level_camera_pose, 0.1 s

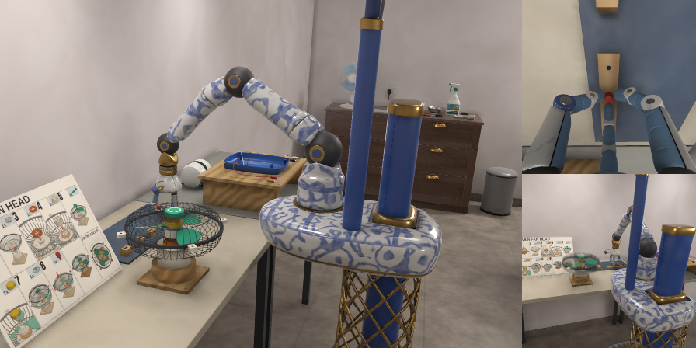R -292 651 1692, 0 100 0, -68 0 73, 18, tips 0 -16 146, 15 9 147, -15 9 147. Base. Camera 682, 1 28 96, 100 -4 0
R427663673500600500432500573018t500500500i500500500m500500500 B500500500

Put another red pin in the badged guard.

R427664673499600500432500573010t500504500i496498500m504497500
